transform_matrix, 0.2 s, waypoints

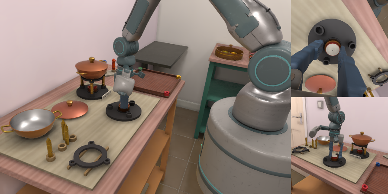R 528 20 55, -6 6 -100, -63 77 9, 46. Camera 11 726 550, 45 -77 -46, -84 -54 8
matrix: -0.776 -0.628 -0.061 0.528 -0.631 0.773 0.064 0.020 0.007 0.088 -0.996 0.055; gripper: 0.046

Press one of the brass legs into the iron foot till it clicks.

matrix: -0.775 -0.629 -0.061 0.527 -0.631 0.773 0.064 0.024 0.007 0.087 -0.996 0.068
